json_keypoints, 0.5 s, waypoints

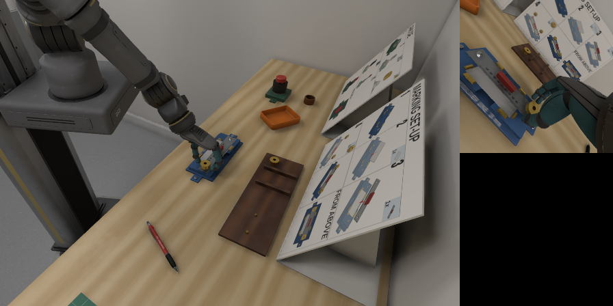R 431 -138 36, 0 0 -100, 95 -32 0, 33, tips 13 16 104, 18 62 106, 3 62 105. Camera 512 -654 539, -3 74 -67, 100 8 4
{"arm": {"points": [430.3, -138.3, 156.3, 405.5, -129.7, 36.3, 455.7, -146.9, 36.4], "thumb": [12.8, 16.4, 104.4], "index": [17.5, 62.2, 105.6], "middle": [3.3, 61.8, 105.4]}}

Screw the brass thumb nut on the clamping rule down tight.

{"arm": {"points": [424.4, -140.7, 156.3, 410.9, -163.4, 36.3, 438.6, -118.2, 36.4], "thumb": [12.9, 16.5, 104.4], "index": [17.7, 62.4, 105.7], "middle": [3.3, 61.9, 105.3]}}
